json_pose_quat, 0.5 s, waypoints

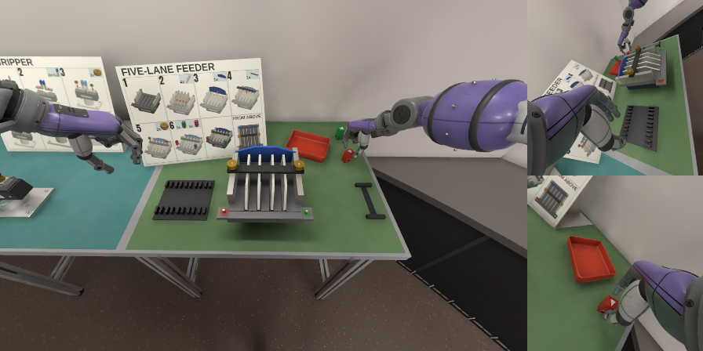R 648 -286 54, 0 0 -100, 93 36 0, 20, tips 15 22 125, 15 71 125, 6 43 74, -10 41 66. L 452 298 198, 0 0 -100, -63 77 0, 35, tips 15 -21 124, 24 -72 126, 6 -72 125, -10 -40 66. Base. Head 0 50. Camera 158 0 503, 64 0 -76, 0 -100 0
{"right": {"position": [0.648, -0.286, 0.054], "rotation": [0.000, 0.568, 0.823, -0.001], "gripper": 0.020, "thumb": [0.015, 0.022, 0.125], "index": [0.015, 0.071, 0.125], "middle": [0.006, 0.043, 0.074], "ring": [-0.010, 0.041, 0.066]}, "left": {"position": [0.452, 0.298, 0.198], "rotation": [0.002, -0.336, 0.942, 0.001], "gripper": 0.035, "thumb": [0.015, -0.021, 0.124], "index": [0.024, -0.072, 0.126], "middle": [0.006, -0.072, 0.125], "ring": [-0.010, -0.040, 0.066]}, "base": [0.000, 0.000, 0.000], "head": [-0.001, 0.870]}

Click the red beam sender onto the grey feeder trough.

{"right": {"position": [0.648, -0.287, 0.039], "rotation": [0.000, 0.570, 0.821, -0.001], "middle": [0.007, 0.044, 0.074], "ring": [-0.010, 0.040, 0.065]}, "left": {"gripper": 0.036, "thumb": [0.015, -0.022, 0.124], "middle": [0.007, -0.073, 0.125]}}
